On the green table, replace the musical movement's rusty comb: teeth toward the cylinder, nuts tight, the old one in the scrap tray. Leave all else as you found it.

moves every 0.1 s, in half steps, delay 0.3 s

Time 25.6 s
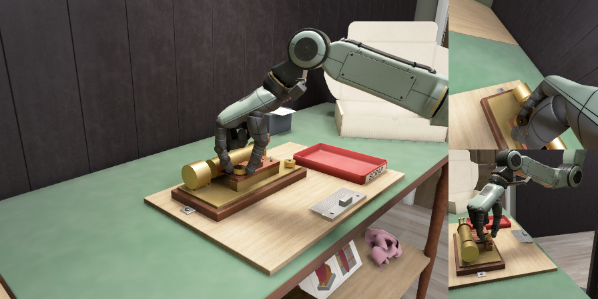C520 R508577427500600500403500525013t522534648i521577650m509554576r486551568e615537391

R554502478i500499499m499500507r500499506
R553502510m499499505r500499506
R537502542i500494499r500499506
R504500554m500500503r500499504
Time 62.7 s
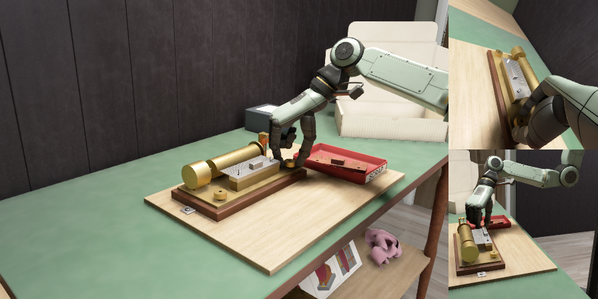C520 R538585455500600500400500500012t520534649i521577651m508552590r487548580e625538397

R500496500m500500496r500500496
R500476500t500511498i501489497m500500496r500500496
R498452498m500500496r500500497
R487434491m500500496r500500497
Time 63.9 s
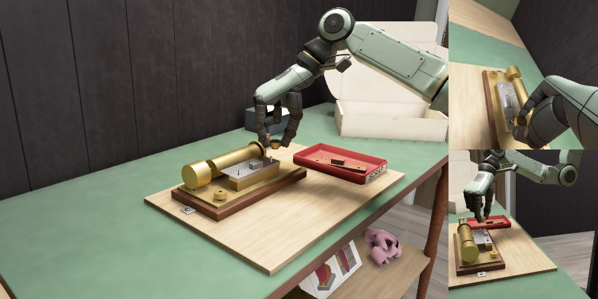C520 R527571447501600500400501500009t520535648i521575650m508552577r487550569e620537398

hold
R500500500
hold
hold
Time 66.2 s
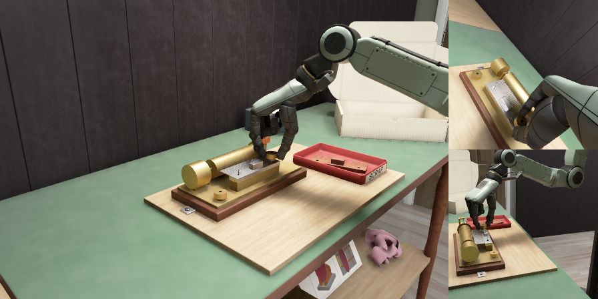C520 R526576445499600500407499538011t519535648i521575650m508554575r487552567e625539391

Rt500501500i500499500
R500502500t500499500i500501500
R504502502
R527504511t500499500i500501500
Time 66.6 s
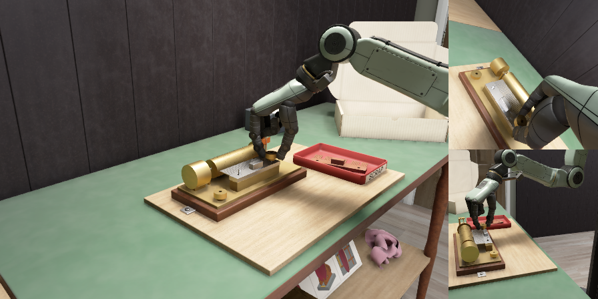C520 R526576445500600500407500538012t519534649i521576650m508554575r487552567e624539391

R550504518
R560504499t500497500i500500499
R553504470t500498500
R524504449i501494498
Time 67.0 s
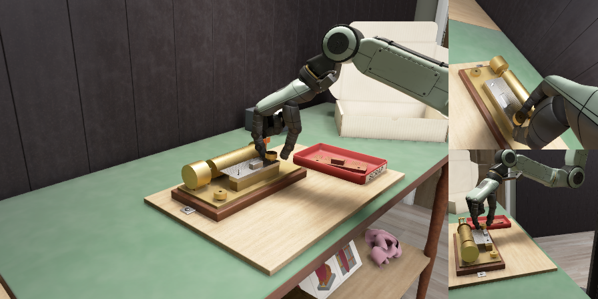C520 R531576448500600500407500538016t519533649i521583651m508554575r487552567e627539390

R490502443i501493499
R458502463i501498500
R443504494i500501500m500499502r500499502
R455502529i500503500m500499507r500498506
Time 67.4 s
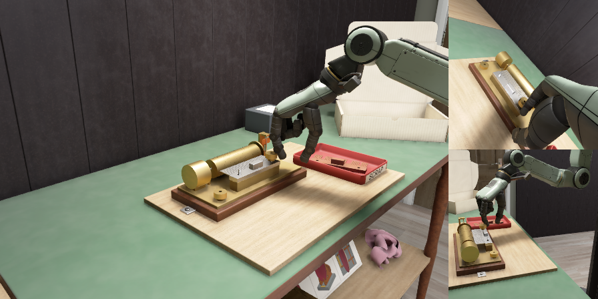C520 R536577440500600500408499538016t519531649i521578649m508554575r487552567e634540384

R482500550r500497508
R516498549m500500507r500499507
R544498535i498501500m500499505r500499504
R555500504i499498500r500500502
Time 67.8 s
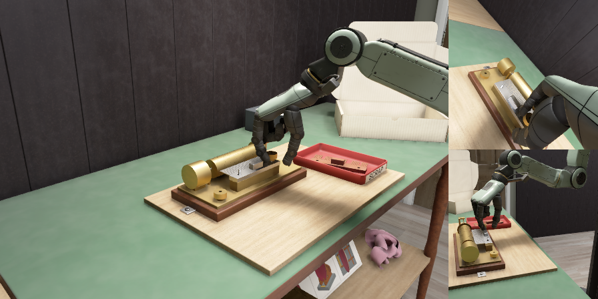C520 R527577443500600500407500537017t519531649i521581650m508553581r487549573e626539389

R551502472i499495500
R525502451i500493500
R493502440i501489499
R459502458i500495499
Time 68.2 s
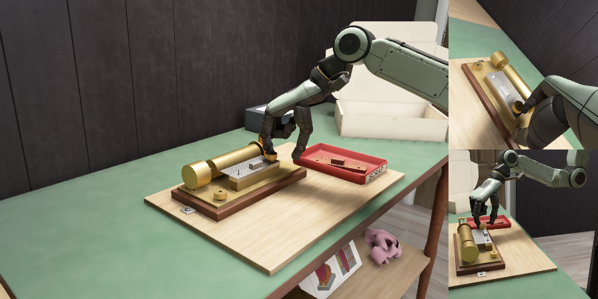C520 R535577447500600500408500538020t519531649i519588651m508552586r487549577e629540388

R443504492
R455502529i500502500m499500502r500500501
R482500550i500503500r500500502
R516498551m500500502
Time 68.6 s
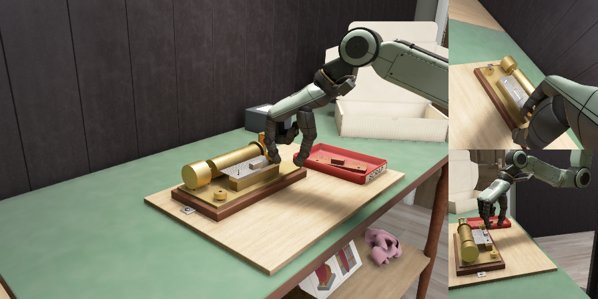C520 R530577438500600500407500538015t519531649i520578650m508552586r487549577e630540386

R544498535i499502500
R557500502i499499500
R553502472i499496499
R525502451i500493499
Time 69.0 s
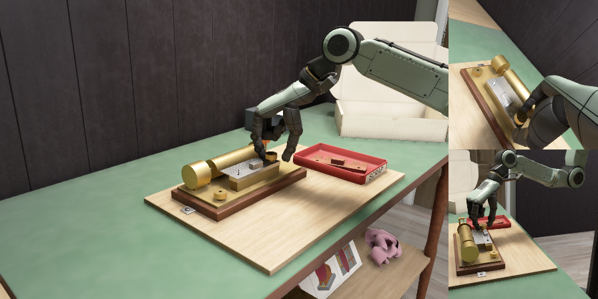C520 R531577447500600500407500537018t519531649i520585651m508552588r487549579e627539390

R493502440i501489499
R459502456i500495499
R440504489
R451500530i499501500
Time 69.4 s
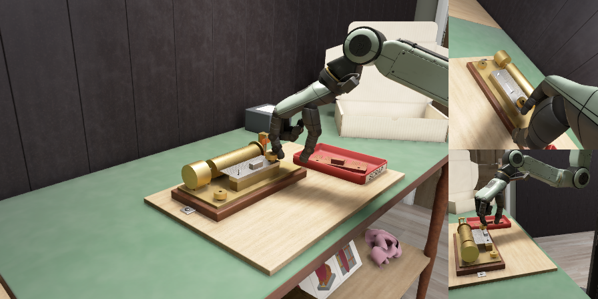C520 R537577442500600500408500539015t519531649i520579650m508552588r487549579e633540385

R474498553i499503501
R490496539m500500501
Ri499503501
Ri500501500
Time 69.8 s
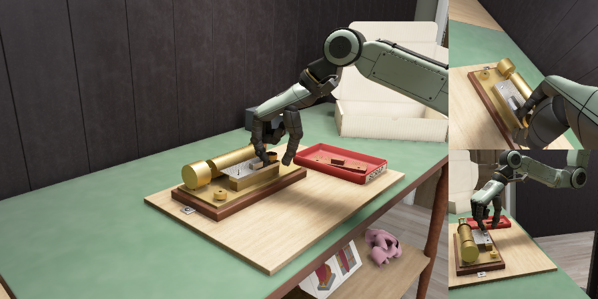C520 R526577442501600500407501538014t519531649i521578649m508552588r487549579e627539388

Rr500500501
R504500502
R528502513
R550502518
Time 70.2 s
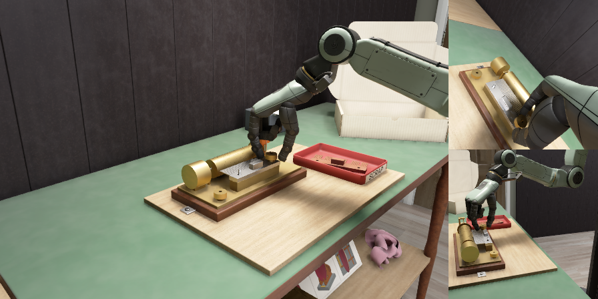C520 R526577445500600500407500538016t519531649i520580650m508552589r487549579e624539391

R556502496
R549502470
R523502451i501494499
R490502445
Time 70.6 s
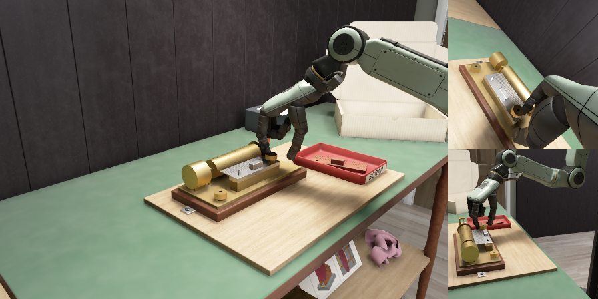C520 R534577447500600500407500538018t519531649i519585651m508552589r487549580e630540388

R458502465i500498500
R443502496i500501500
R455500529
R477498549
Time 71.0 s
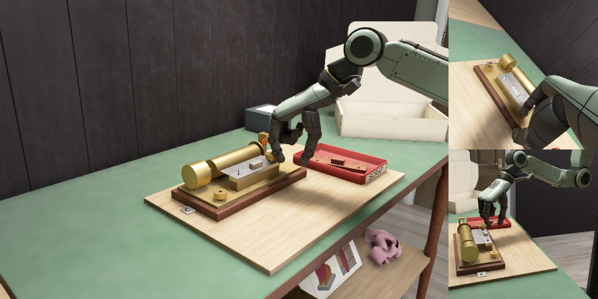C520 R534577438500600500407500538015t519531649i520579650m508552589r487549580e633540385

R501496546i499503501
R516496536
R501498524i499500500
R475500513
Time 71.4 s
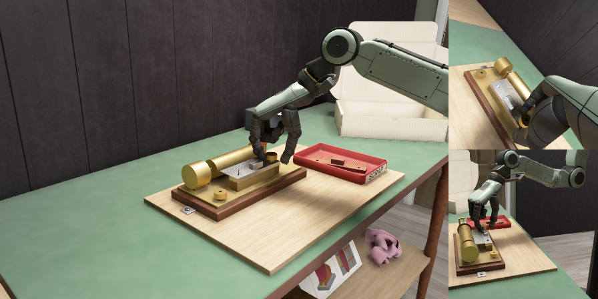C520 R527577445500600500407500537016t519531649i521582650m508552589r487549580e625539390

R466500484i500499500
R475502459i500499500
R501500458
R526500477t505505500
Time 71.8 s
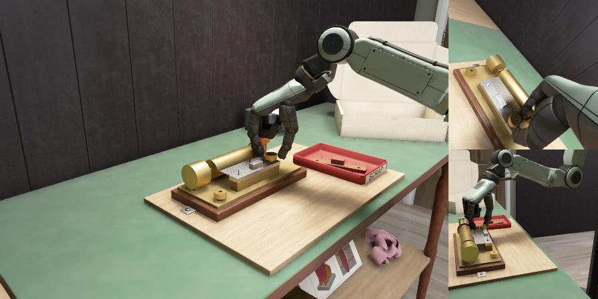C520 R525577448500600500407500538017t518531649i520582650m508552589r487549580e623539392

R532500513
R523500542t501501500
R499502542
R476502523t499500500
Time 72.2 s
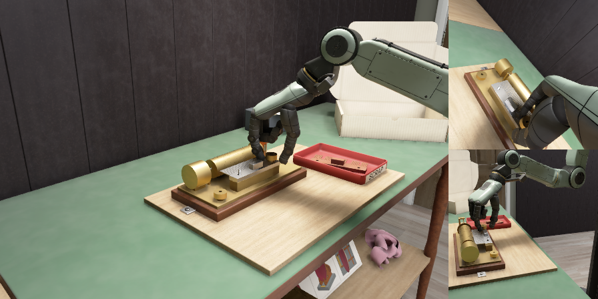C520 R527577443500600500407500538017t520532649i520583651m508552589r487549580e626539389

R468498485
R477498456
R501498458
R524500477t505505499
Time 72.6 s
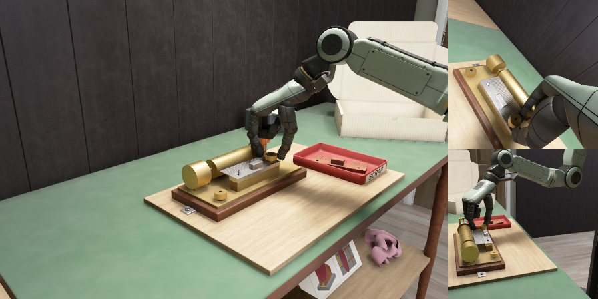C520 R524577448500600500407500538018t516529649i520581650m508552589r487549580e623538392

R532502515t502502500
R525502541
R499502540t500499500
R476500521t499499500
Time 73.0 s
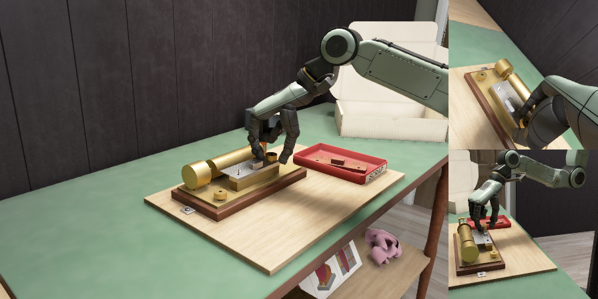C520 R527577443500600500407500538016t520532649i520582651m508552589r487549580e626539389

R468498487
R477500458
R501500458t503502500
R524500477t505505500
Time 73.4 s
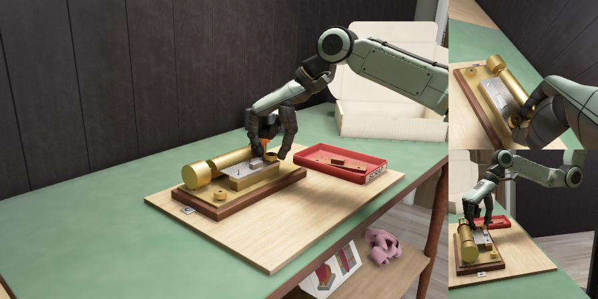C520 R525577448500600500407500538018t517529649i520581650m508552589r487549580e623538392

R532500513t502502500
R523500542t500501500
R499502542
R476502523
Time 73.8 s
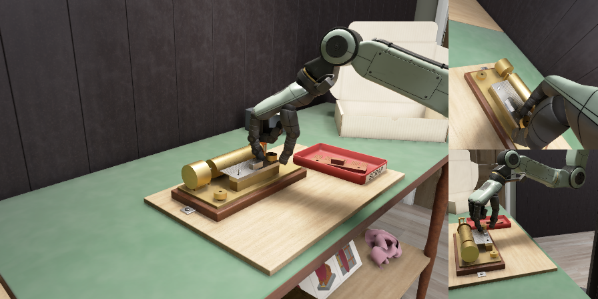C520 R527577443500600500407500538017t520532649i520583651m508552589r487549580e626539389

R468500485
R477500458
R501498458
R524500477t505505499
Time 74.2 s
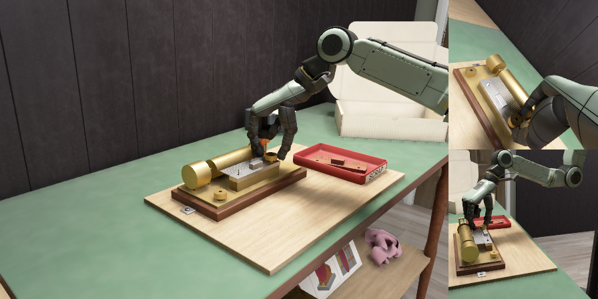C520 R525578448500600500407500538018t517530649i520581650m508552589r487549580e623538392

R532502513t502502500
R523500542t500500499
R499500542t499499500
R476502521
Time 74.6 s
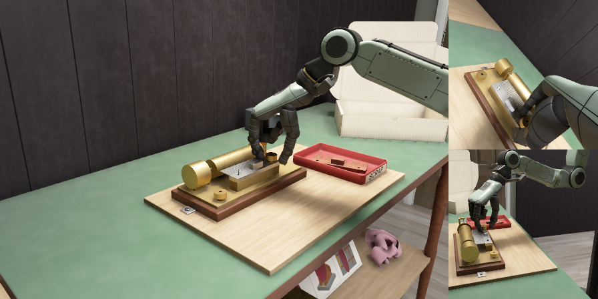C520 R527577443500600500407500538016t520532649i520583651m508552589r487549580e627539389

R468500485
R475500459
R486498465
R492500485t505506500
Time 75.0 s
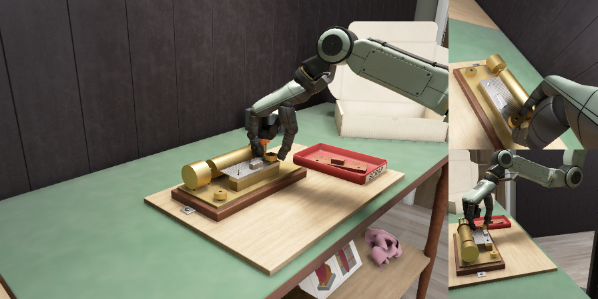C520 R524578448500600500407500538018t517529649i520581650m508552589r487549580e623538392

hold
Rt502504499
hold
hold
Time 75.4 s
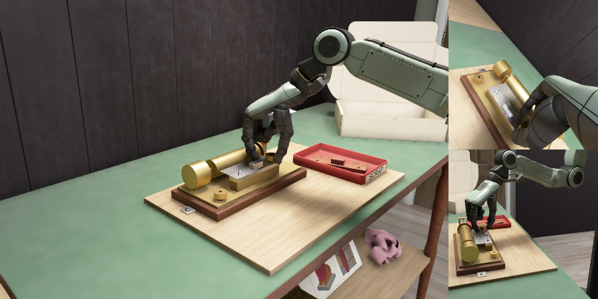C520 R522577443500600500407500538016t520531649i520581650m508552589r487549580e623539391

R517500494
R531500492t499502500
R534500514t499500500
R525500539t499498501
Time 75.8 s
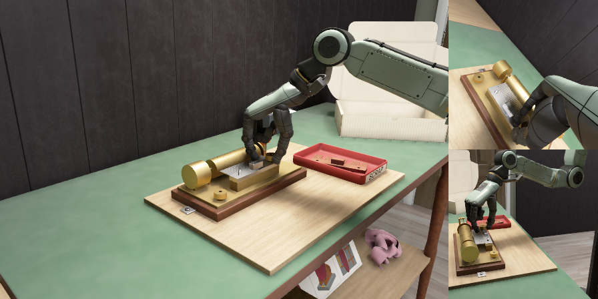C520 R524577442500600500407500538014t521533648i520581650m508552589r487549580e624539390

R499500540t499498500
R474502523i500496499
R468500487
R475500461
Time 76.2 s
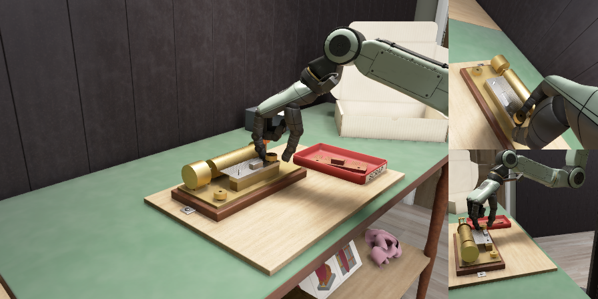C520 R529577447500600500407500538016t520532649i520583651m508552589r487549580e626539390

R496500466t503502500
R511500489t505505500
R515500506
R510500515t500501500
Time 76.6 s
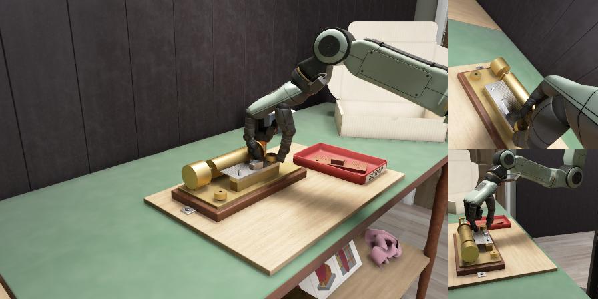C520 R524577444500600500407500538018t518529649i520580650m508552589r487549580e624539391

hold
Ri500501500
R500500500
hold
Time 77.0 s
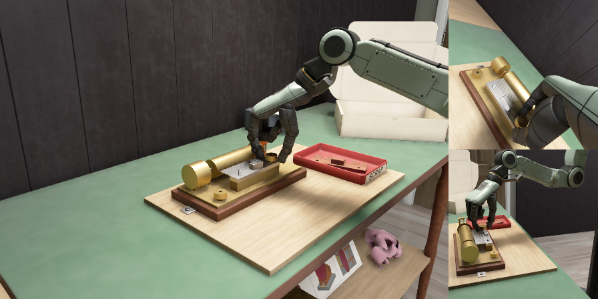C520 R526578445500600500407500538015t520532649i520580650m508552589r487549580e625539391

Rt500502500i500499500
Rt500505500i500496500
hold
R502500500t500504500i501496500
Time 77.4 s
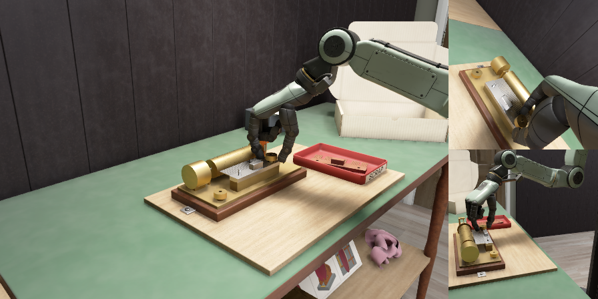C520 R526578445500600500407500538015t520532649i520581650m508552589r487549580e625539391

Rt500499500i501496500
Rt500501500i500499500
Rt501510497i501491497m500500498r500500498
R500500500t502520494i503482494m500500496r500500496
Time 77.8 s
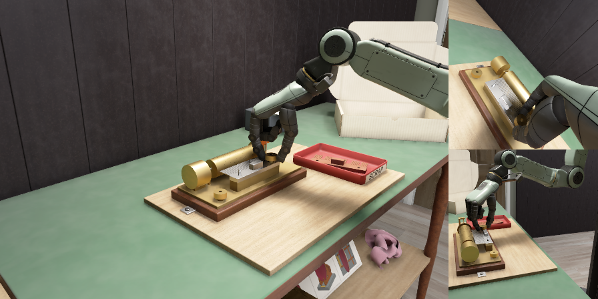C520 R526577445500600500407500538011t520535649i521577650m508552589r487549580e625539391

R500500500500504500500t502525491i504476491
R500498500500526500500t502524492m500500496r500500496
R500498500500548500500m500500496r500500497
R500498500500558500500m500500496r500500497
R500498500500560500500t505524492m500500496r500501497
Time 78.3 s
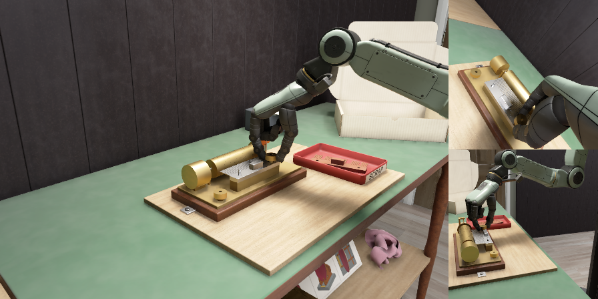C520 R526578445500600500411500545007t519538648i521575649m508552585r487549576e625539390

R500500500502562500500
R500498500502562500500i503478492m500500496r500501497
R500498502500564500500
R500500502500568500500t506524492m500501497r500501497
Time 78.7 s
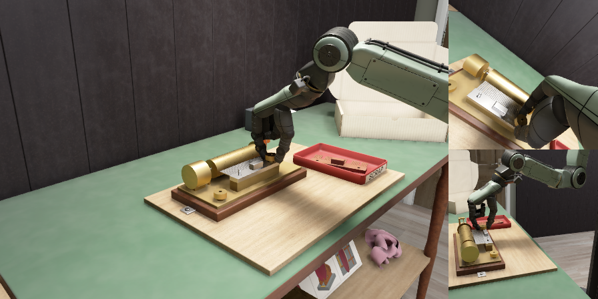C520 R526578445500600500435500576007t517538648i522575649m508552580r487549572e625539388

R500498500500572498500
R500498500500564498500
R500498502500534500500
R502498500500510500500
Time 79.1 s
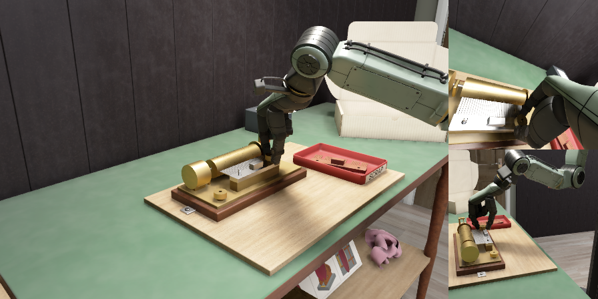C520 R526578445500600500487500599007t518537648i521575649m509553576r487551568e615537389

Rt509525492m500501499r500501499
hold
Rt505515496i502487496
Rt499503499i500498499m500499501r500499501
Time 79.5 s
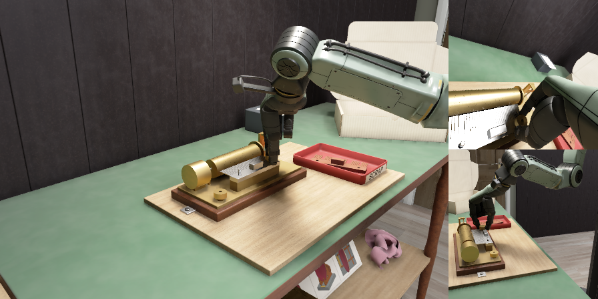C520 R526578445500600500502500600008t517537648i521575649m509554576r487551568e611536389

Rt499500500i500501500
Rt499500500
Rt500499500i500501500
R500500502
Rt500496500i499504500
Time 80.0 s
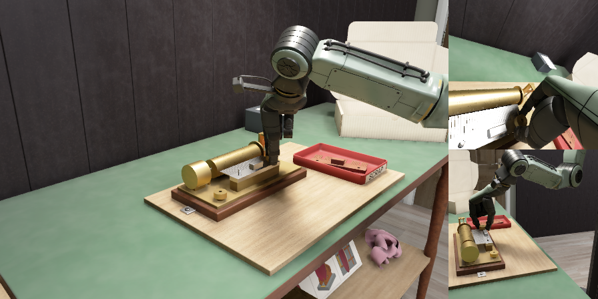C520 R526578445500600500502500600010t517535649i521577650m509553576r487551568e611536390

R500500500t501493499i499506500m500499505r500499504
Rt502493499m500500507r500499506
Rt502496500m500500507r500499507
Rt502499501r500499506
Ri500502501m499500507r500499506
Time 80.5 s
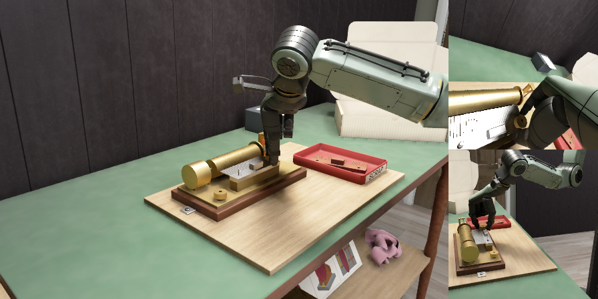C520 R526578446500600500502500600019t518529648i520582650m509552581r487550572e611536390

R500498498t501506499i500496499m499500505r500499503
R498496496500490500500t500501500i499500500m500500504r500500502
R498498498500460500500t500504499i500497499m500500501
R502500500500436500500t500509498i501491498m500500498r500500498
